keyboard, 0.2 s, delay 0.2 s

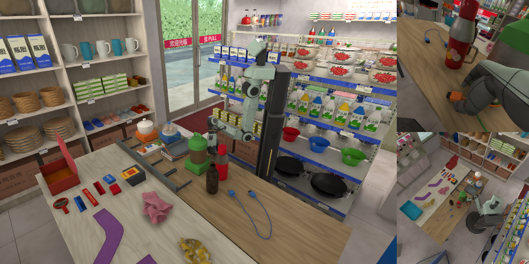R 129 985 1376, 26 96 -14, -38 -3 -93, 27, tips 20 24 149, 20 88 150, 8 52 90, -13 49 80. Base. Camera 1043, -1 49 87, 100 1 0

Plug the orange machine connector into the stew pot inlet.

> f10 s1
